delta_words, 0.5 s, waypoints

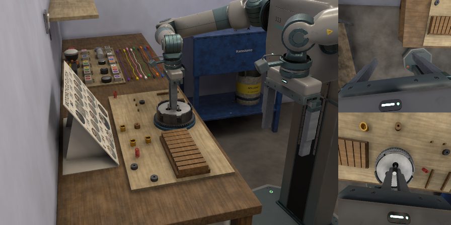R 4 663 1331, 0 100 0, -24 0 97, 15. L 276 472 766, 0 100 0, -41 0 91, 128. Base. Camera 1552, -1 46 89, 100 2 0

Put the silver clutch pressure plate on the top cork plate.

R down 1 away 1 tipaway 0 open 15 L right 0 tipaway 0 B500500500
